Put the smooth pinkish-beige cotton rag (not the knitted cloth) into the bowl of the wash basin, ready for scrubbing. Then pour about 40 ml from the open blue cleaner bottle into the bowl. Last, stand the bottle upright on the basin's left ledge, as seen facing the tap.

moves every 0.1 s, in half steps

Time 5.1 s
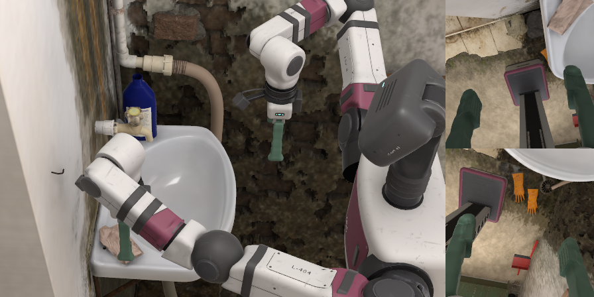C546 R533770522500600500503500600100e572714567 L460781466500600500503500600100e502742425

hold
R500500500500528500500
R500500500500570500500
R500500500500596500500
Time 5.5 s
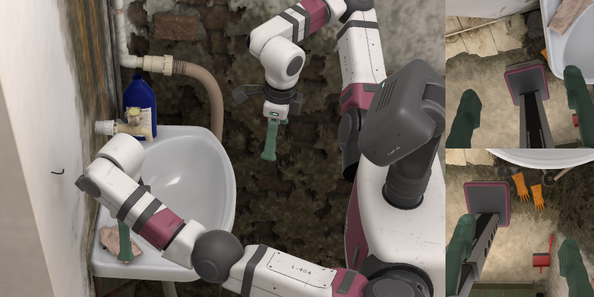C546 R533770522500600500537500593100e572714567 L460781466500600500503500600100e502742425

R500500500500604500500
R500500500500604500500
R502500499500604500500
R502498499500604500500
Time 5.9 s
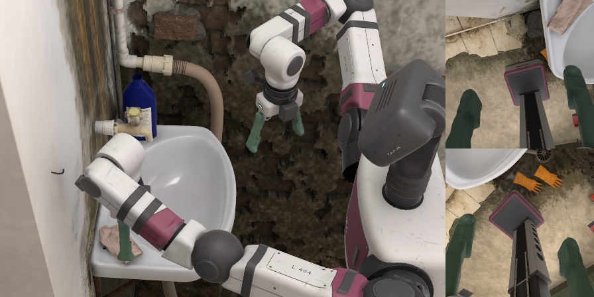C546 R533770522500600500588500547100e572714567 L460781466500600500503500600100e502742425

R500498500500604500500
R499500498500604500500
R499500498500602500500
R500500500500604500500
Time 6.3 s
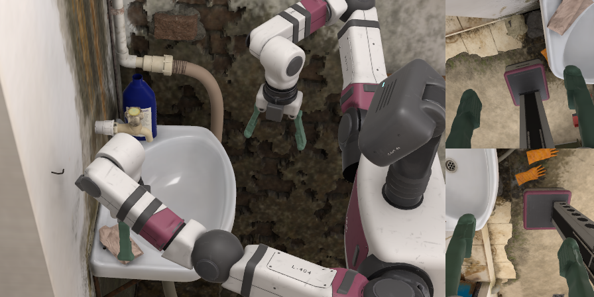C546 R533770522500600500592500461100e572712566 L460781466500600500503500600100e502742426

R500500500500604500500
R500500500500602500500
R502500499500604500500
R501500497500604500500
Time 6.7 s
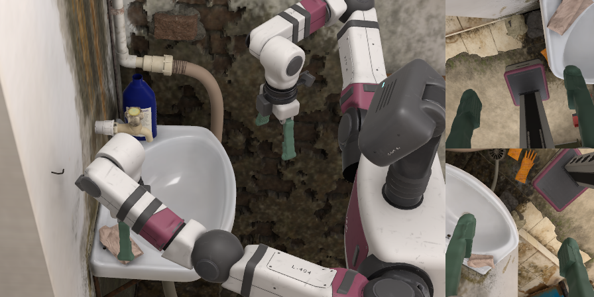C546 R533770522500600500536500407100e572713566 L460781466500600500503500600100e502742426

R500500500500604500500
R500500500500604500500
R500500500500604500500
R500500500500604500500
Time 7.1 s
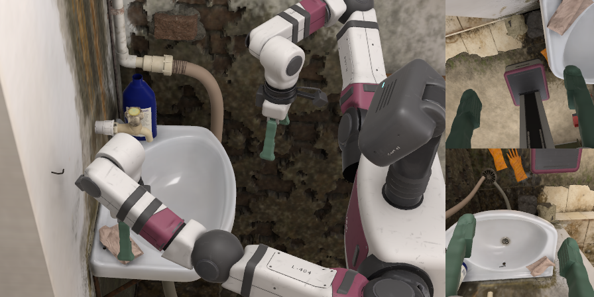C546 R533770522500600500458500409100e572714567 L460781466500600500503500600100e502742426

R500500500500604500500
R502498499500604500500
R500498500500604500500
R478504500494580500500
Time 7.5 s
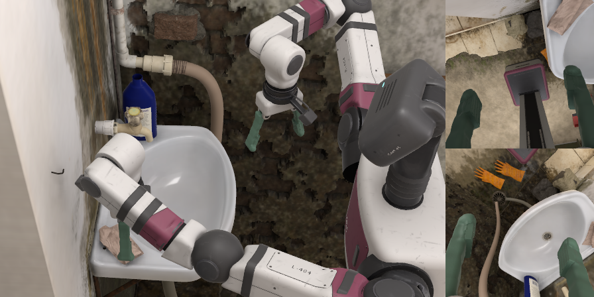C546 R533770522500600499407499464100e571716568 L460781466500600500503500600100e502742426

R445512502480544503500
R428518502472522506500
R429522504469516508500
R434524502469516508500
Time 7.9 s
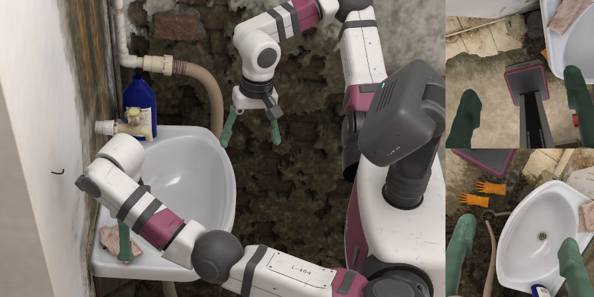C546 R518774522494597478402491484100e572713566 L460781466500600500503500600100e502742425

R443524496469516508500
R450522493471516509500
R454522492472518511500
R455524496472520511500
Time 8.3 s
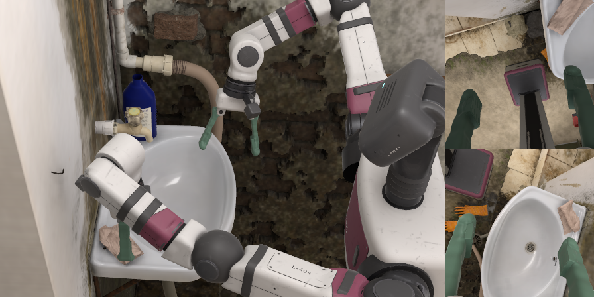C546 R508779521485590459401484501100e569711565 L460781466500600500503500600100e502742426

R460524501474520510500
R462524506475522512500
R464524507475522514500
R469520510477524513500
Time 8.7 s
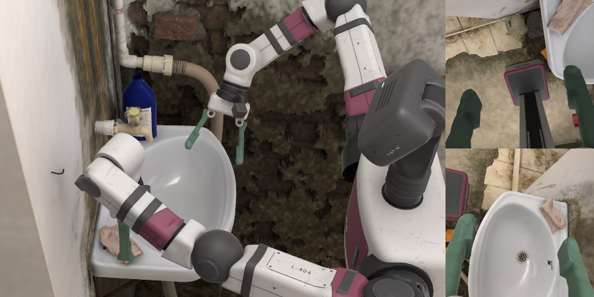C546 R500785523470579446405478521100e569714566 L460781466500600500503500600100e502742426

R474518510477524513500
R478516511477524513500
R482514509479526512500
R488510507481526512500
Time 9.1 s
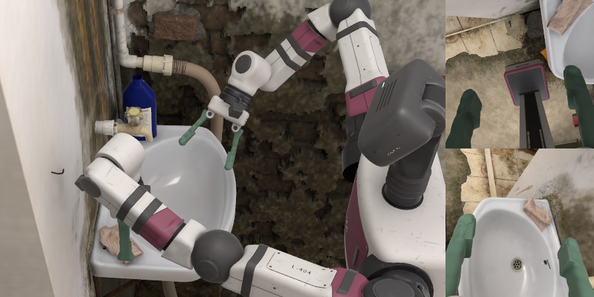C546 R495788525453566441413475543100e572720568 L460781466500600500503500600100e502742426

R490508506481528512500
R490506506483530511500
R493506509486530508500
R490508513488532507500
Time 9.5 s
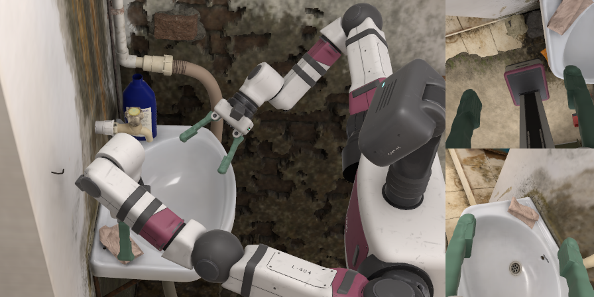C546 R493789527435554447427476564100e580729571 L460781466500600500503500600100e502742426

R487512516491534504500
R485516512495532498500
R479518508496528495500
R475520501496522491500
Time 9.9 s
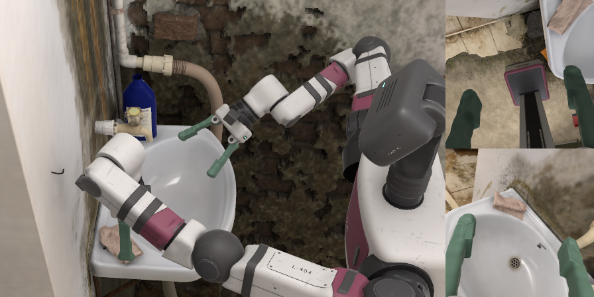C546 R489793530425553460443481580100e589751571 L460781466500600500503500600100e502742426

R471520492498518488500
R468520483498514488500
R463520476497512486500
R459520471498510484500
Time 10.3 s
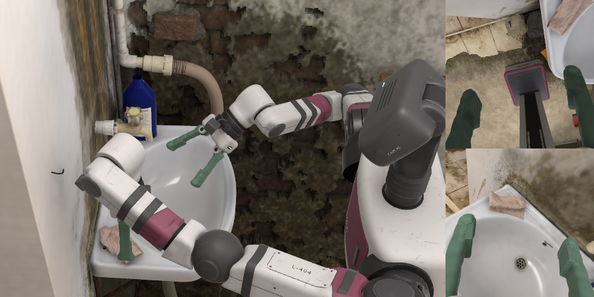C546 R483797526426558465449487585100e581779563 L460781466500600500503500600100e502742426

R455520466500508483500
R448524464500512478500
R441528463500516477500
R442526462501516474500
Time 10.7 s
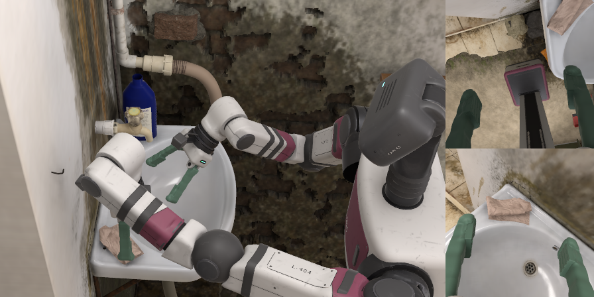C546 R469803517434569471457496590100e559799542 L460781466500600500503500600100e502742426

R448522466503514475500
R455518472504514477500
R460512475505512481500
R474506482506508487500
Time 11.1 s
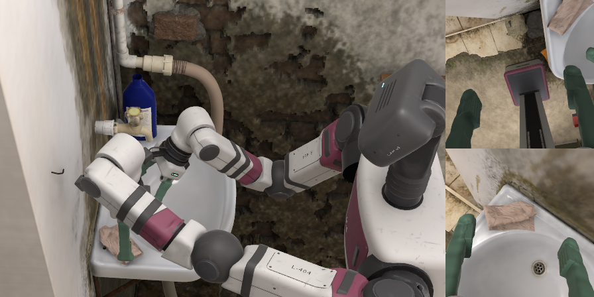C546 R459806511444580479465500594100e539801522 L460781466500600500503500600100e502742426

R491502493
hold
R501498502500500500500
hold
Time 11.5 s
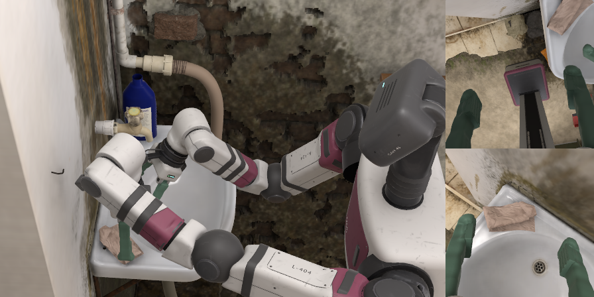C546 R458806511445581480466500594100e536801519 L460781466500600500503500600100e502742426

R500500500
R500506500 L499506498
R500518500e501518502 L501518497e499520498
R502534499e501536502 L502534499e500536500
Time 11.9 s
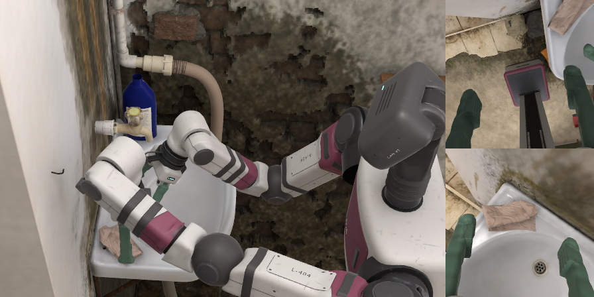C546 R459809511445581480465500594100e537802519 L461784466500600500503500600100e502744425

R500546500e503544501 L500546500e500546500
R498550501e504544499 L498550501e500548500
R500544500e502542499 L500546500e500544500
R502540499e502542499 L500542500e500542500
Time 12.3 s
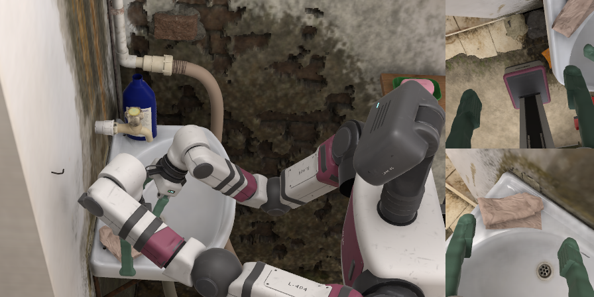C546 R458819511445581480465500594100e537812519 L460794466500600500503500600100e503754425

R502538499e501540502 L502538499e500538500
R500530500e495536504 L502528499e500532500
R500514500e493522505 L500512500
hold
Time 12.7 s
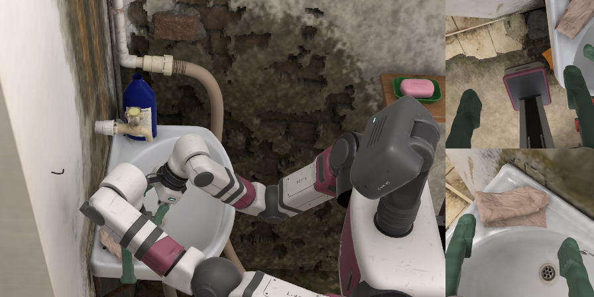C546 R458825511445581480466500594100e537820519 L460800466500600500503500600100e502761425

hold
hold
hold
R485514495502504493462
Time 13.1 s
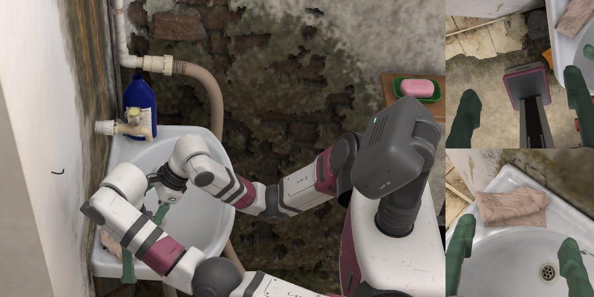C546 R458825511445581480466500594100e537820519 L460800466500600500503500600100e502761425

R472526487503510486500
R465530481504512483500
R465530481506512483500
R466528483506512483500
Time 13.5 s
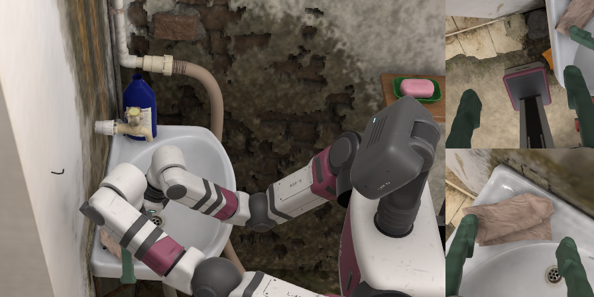C546 R450832507455588487474501597091e528816510 L460800466500600500503500600100e502761425

R471528486505512485500
R479524491503508492500
R488522496503504497500
R493520498
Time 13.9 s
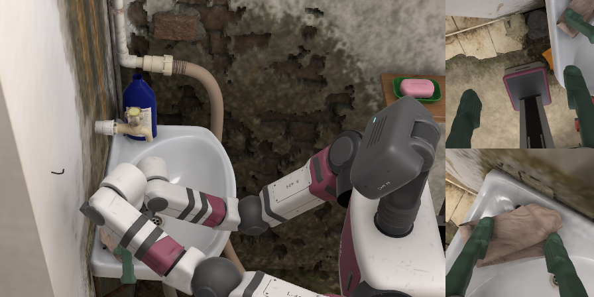C546 R446837505460591492479500598062e523812505 L460800466500600500503500600100e502761425

R496518500
R498516501
R499516503500500500490
R498516501501500497490
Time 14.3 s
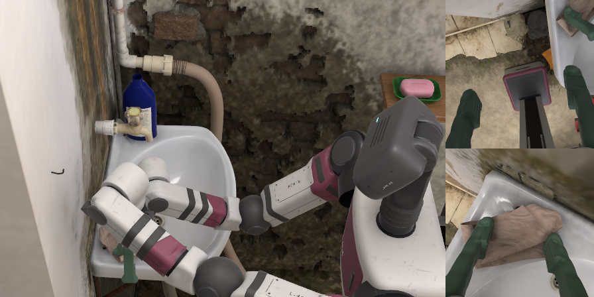C546 R446838505459591491479501598062e524812505 L461799466500600500503500600100e502761426

R498516501501500497490
hold
hold
R499516503504500499490
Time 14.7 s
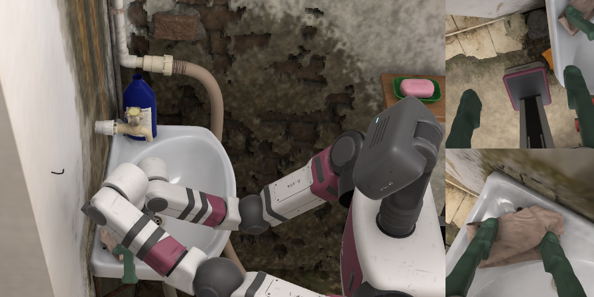C546 R446838505460591490479502598053e523812505 L461799465500600500503500600100e502761425

R500516504504500499490
R500516504504500499490
R500516504502500499490
hold
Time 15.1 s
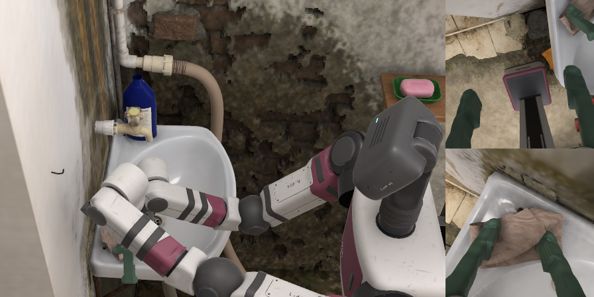C546 R446838505460591490478502598043e523812505 L461799465500600500503500600100e502761425

R500516506504502499490
R500516506504502499490
R500516504504500499490 L496502501
R500516504502500499490
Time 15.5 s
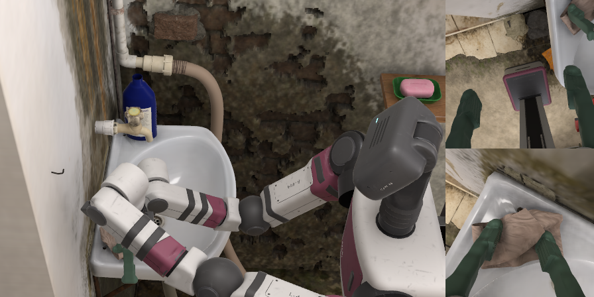C546 R446838505459591490479501598041e523812505 L461799465500600500503500600100e502761425

hold
R500516506503500497490
R500516506503500497490
R500516504502500499490
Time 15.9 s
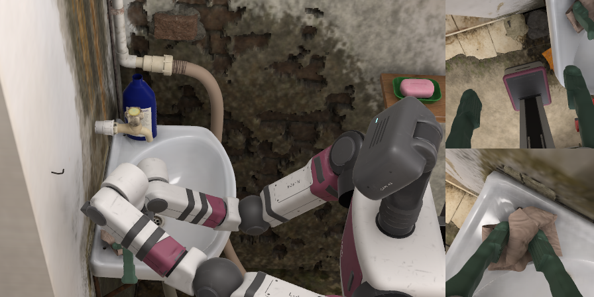C546 R446838505460591491479501598022e523812505 L461799465500600500503500600100e502761425

R500514504502500499490
R500514504501500497490
R500514504501500497493
R500512504502500499494
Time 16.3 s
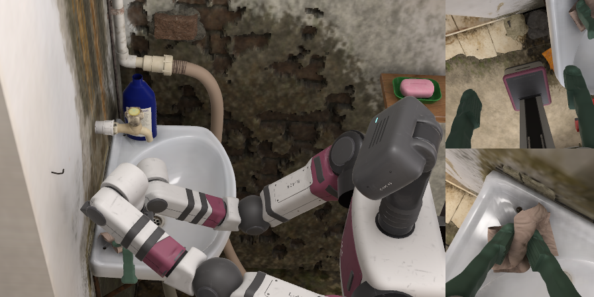C546 R446838505460591491479501598010e523812505 L461799465500600500503500600100e502761425

R500512504502500499495
R501512502502500499495
R501510504
R505492509
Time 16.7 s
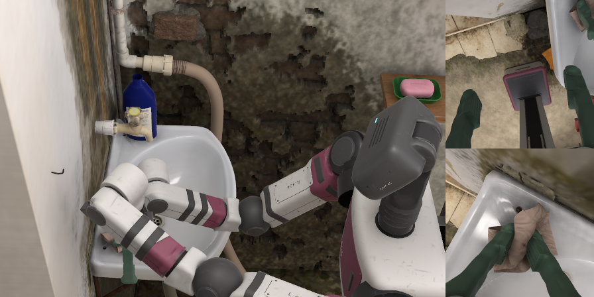C546 R446838505460591491479500598009e524813505 L461799465500600500503500600100e502761425

R512472515499504498500
R515462518499512503500
R519462521500518504500
R521464522500522506500
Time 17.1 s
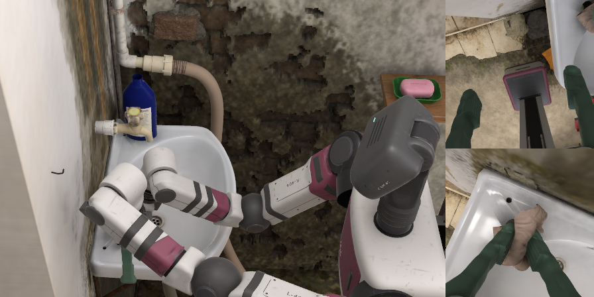C546 R450830510457590495489500599009e524813507 L460800466500600500503500600100e502761425

R519466523500522506500
R516472519500520504500
R513478516500516504500
R508488510499510503500
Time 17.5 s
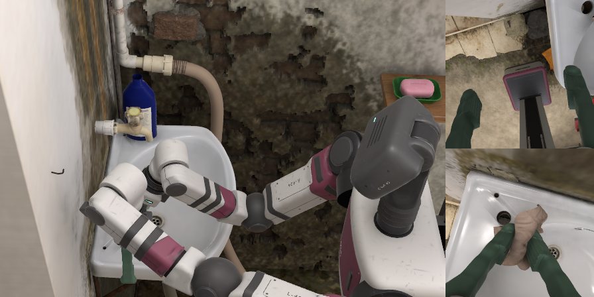C546 R453824513453588501502500600009e526814508 L460800466500600500503500600100e502761425

R503496503500504500500
hold
hold
hold
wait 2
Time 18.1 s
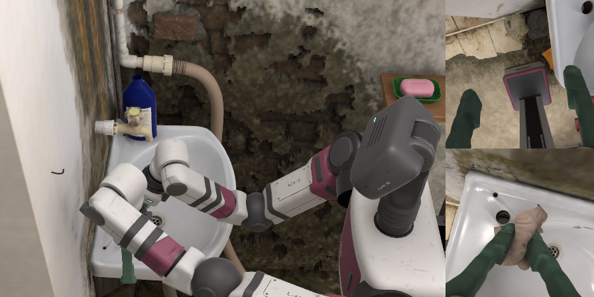C546 R453824514453588501503500600009e526814508 L460800466500600500503500600100e502761425

R507502506500510500500
R513506510501520502500
R516510513501526502500
R517512517501530502500
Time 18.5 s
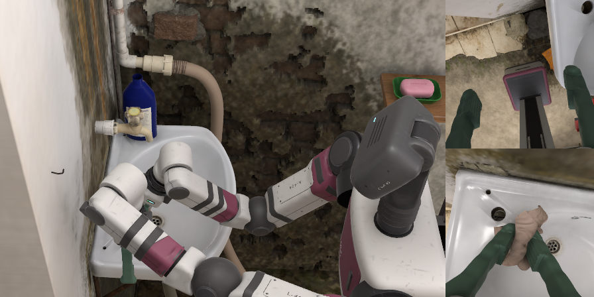C546 R455825516453588507516500599009e528816507 L460800466500600500503500600100e502761425

R518512519503532501500
R517512517503532501500
R519514516500532500500
R520514518500532500500
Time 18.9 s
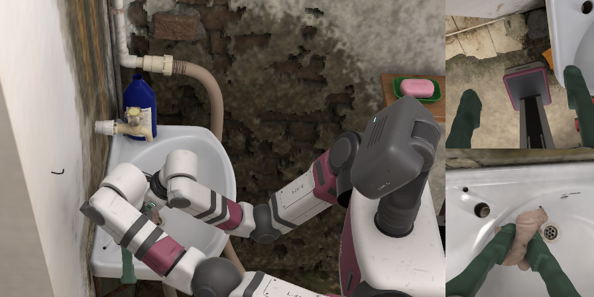C546 R459828520455587519539500592009e531818503 L460800466500600500503500600100e502761425

R520512518503532501500
R517512517503532501500
R517518517500532500500 L500500500
R520524518497530499500
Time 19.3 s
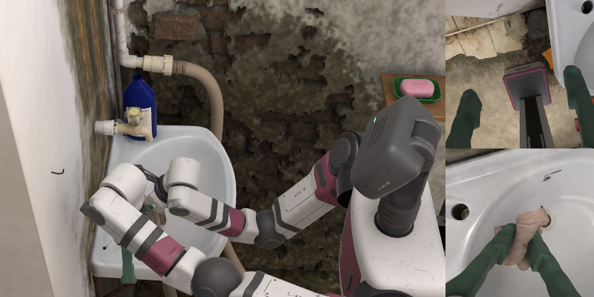C546 R464831524461587530560500580009e533820501 L460800466500600500503500600100e502761425

R517536517497528497500
R515546516496528495500
R513560516493526494500
R511570517491522493500
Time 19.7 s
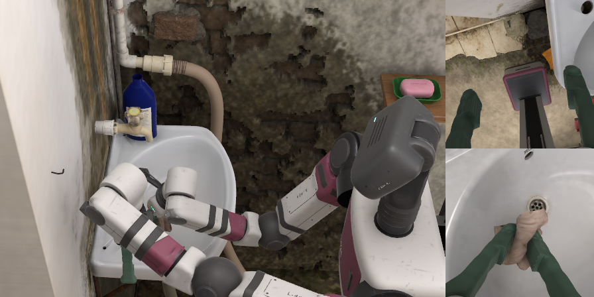C546 R467842527470589534575500566009e536822502 L460800466500600500503500600100e502761425

R510576515491522493500
R510576515489522494500
R509566512491518493500
R506550510493514494540
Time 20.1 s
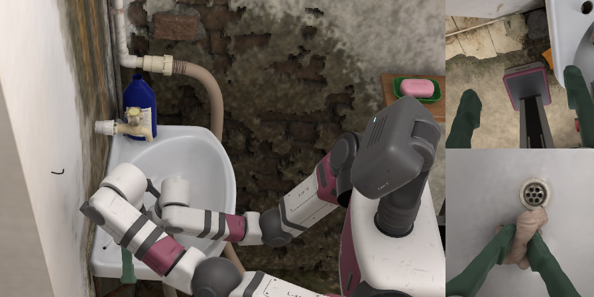C546 R469858531481593531585500553009e537823505 L460800466500600500503500600100e502761425

R504526505495508498540
R502506499498502501540
R502500499500500500540
R500500500500500500540
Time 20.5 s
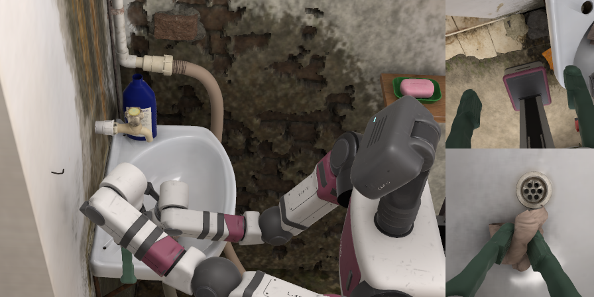C546 R469862531483594529586500550013e538823506 L460800466500600500503500600100e502761425

R500500500500500500539
hold
hold
hold
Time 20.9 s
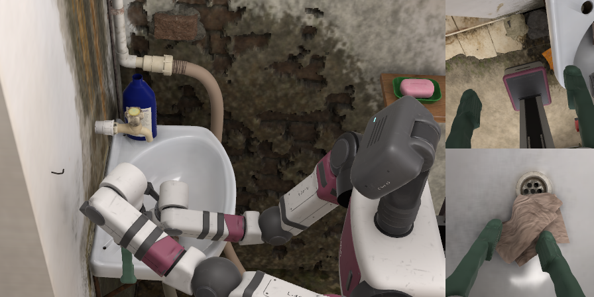C546 R469862531483594529586500550048e537823506 L460800466500600500503500600100e502761425

hold
hold
hold
R499472503508498505515
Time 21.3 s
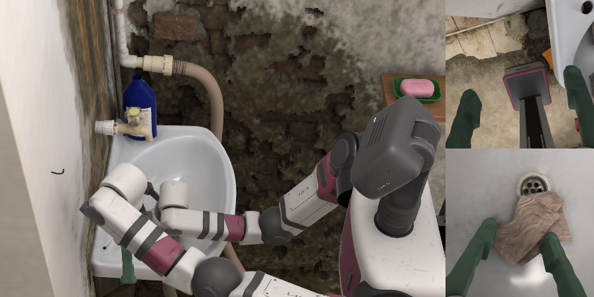C546 R469861531482594530586500551056e537823506 L460800466500600500503500600100e502761425

R498444507517494511528
R499432513520490514500
R500430523521486515500
R504436539522484517500
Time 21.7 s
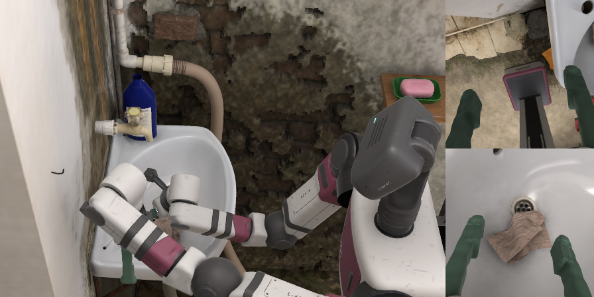C546 R469846535469585541581501558083e540824504 L460800465500600500503500600100e502761425

R506442555522482517500
R507444564522480519500
R509448567521480520500
R509448567521480520500
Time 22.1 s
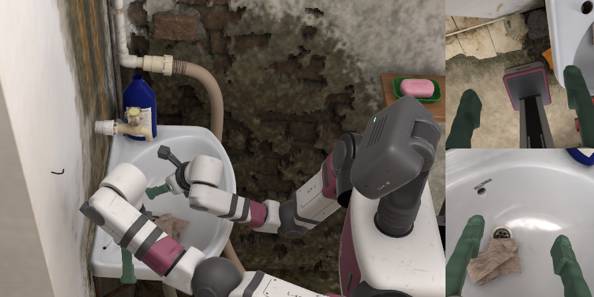C546 R471834549450572548571502570083e548827514 L460800466500600500503500600100e502761425

R508448565521480522500
R504452567519478523500
R501458568519478521500
R497462570517478521500
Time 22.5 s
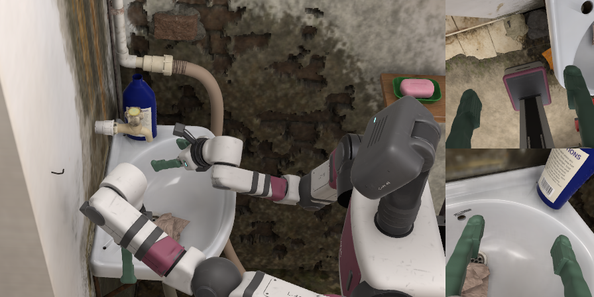C546 R472824564432556548558501581083e560824533 L460800466500600500503500600100e502761425

R493466571513476523500
R494470573511476524500
R492472574512476525500
R491472572512476525500
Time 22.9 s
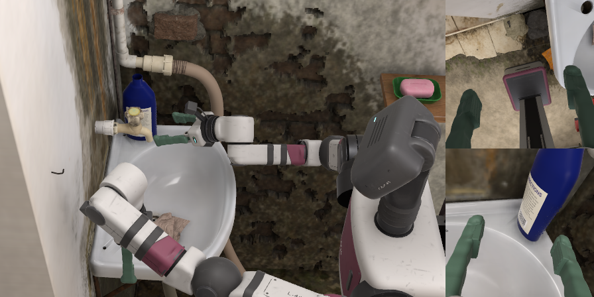C546 R470817581415538538541502591083e575811553 L460800466500600500503500600100e502761425

R493472569511478524500
R495478558510482520500
R495484543508486514500
R498492522
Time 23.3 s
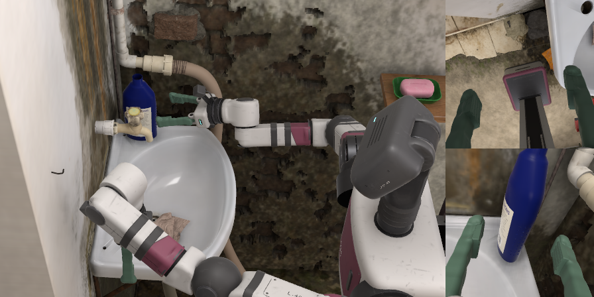C546 R469813592407525528529500596083e579801560 L460800466500600500503500600100e502761425

hold
R500498500501500502500
hold
R500500500
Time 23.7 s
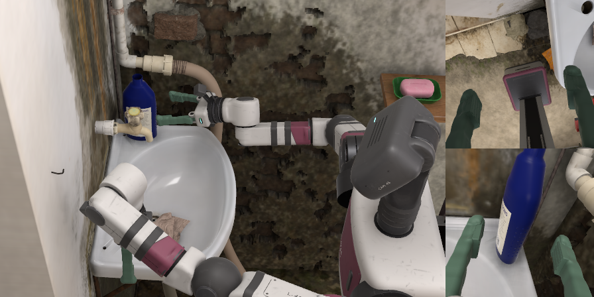C546 R469813592407524528529500596083e579801561 L460800466500600500503500600100e502761425

R496502500
R477502502
R457502506
R449502507
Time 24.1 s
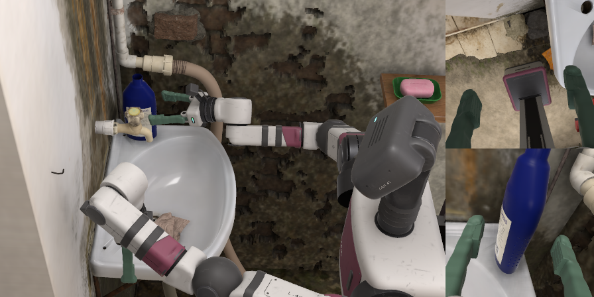C546 R463813593407524528529501596083e573804559 L460800466500600500503500600100e502761425

R451504506
R460502507
R466500507
R471498507
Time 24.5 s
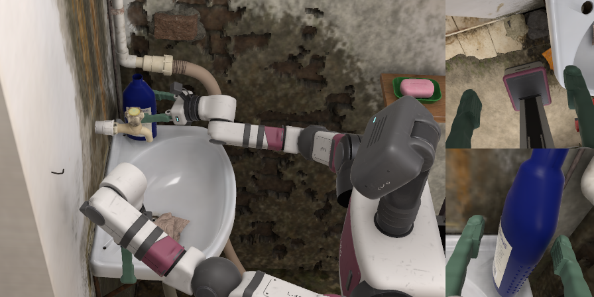C546 R454814595407524528529501596083e562806556 L460800466500600500503500600100e502761425

R471500509
R469500510
R471498509
R484498504
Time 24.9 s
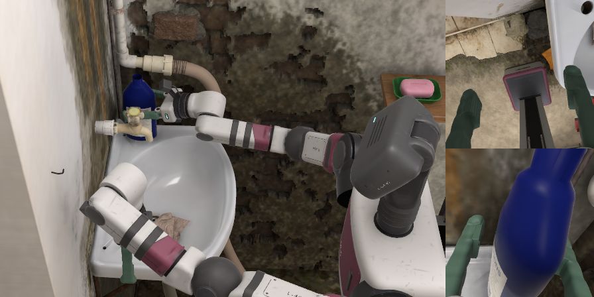C546 R447813597407524528529500596083e554805554 L460800466500600500503500600100e502761425

hold
R502500499
R502500499500500500466
R500500500
hold
